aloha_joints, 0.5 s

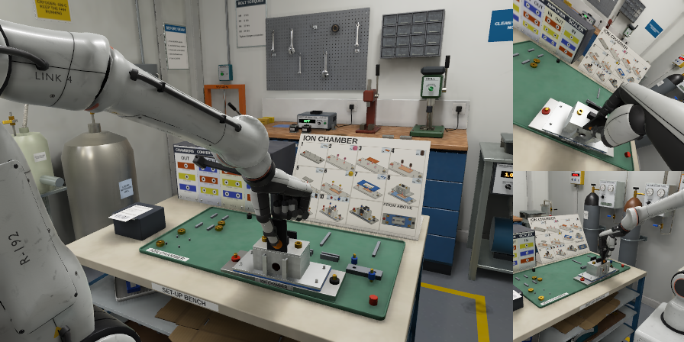R joints 12 -17 133 -2 27 -12, 528 -73 130, 8 0 -100, 98 -18 8, 0, tips 20 57 176, 24 78 178, 9 64 87, -14 60 79, -31 60 72. Torso joints 439. Base. Camera -169 -343 491, 88 40 -27, 40 -91 -3
[0.217, -0.303, 2.315, -0.037, 0.466, -0.211, 0.00, 0.020, 0.057, 0.176, 0.024, 0.078, 0.178, 0.009, 0.064, 0.087, -0.014, 0.060, 0.079, -0.031, 0.060, 0.072, 0.439, 0.000, 0.000, 0.000]

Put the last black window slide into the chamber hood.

[0.217, -0.276, 2.348, -0.010, 0.407, -0.209, 0.00, 0.020, 0.056, 0.176, 0.024, 0.079, 0.178, 0.009, 0.065, 0.088, -0.014, 0.061, 0.079, -0.031, 0.060, 0.072, 0.438, 0.000, 0.000, 0.000]
